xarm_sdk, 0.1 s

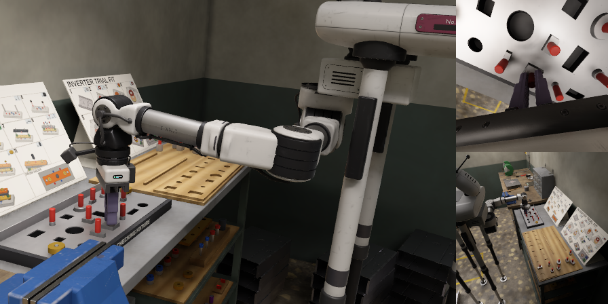R 552 425 909, 0 1 -100, 79 -62 -1, 11. Camera -30 1107 1294, 42 -87 -25, -89 -45 9
arm.set_servo_cartesian([551.9, 425.1, 908.9, -179.6, -0.1, 51.8])
arm.set_gripper_position(86)

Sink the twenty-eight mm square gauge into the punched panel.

arm.set_gripper_position(202)
